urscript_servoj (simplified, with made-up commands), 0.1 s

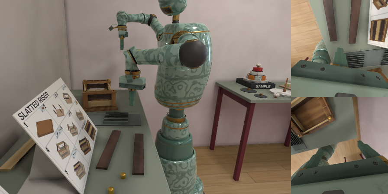R joints 166 63 -147 119 -96 106 -172, 361 -343 372, 0 -1 -100, -1 -100 1, 110. L joints 80 83 -88 137 111 -100 152, 305 332 175, 0 0 -100, 92 -39 0, 0. Torso joints 379. Base. Camera 336 1198 485, -10 -95 -31, -99 9 4
right: servoj([2.8968, 1.0916, -2.5580, 2.0803, -1.6708, 1.8545, -3.0048])
right: rq_move(0)
left: servoj([1.4048, 1.4545, -1.5295, 2.3962, 1.9288, -1.7411, 2.6553])
left: rq_move(255)
set_torso([0.379])
set_base([0.000, 0.000, 0.0000])

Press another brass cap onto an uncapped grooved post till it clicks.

left: servoj([1.3985, 1.4776, -1.5258, 2.3805, 1.9271, -1.7296, 2.5728])
left: rq_move(254)
set_base([0.000, 0.000, 0.0001])
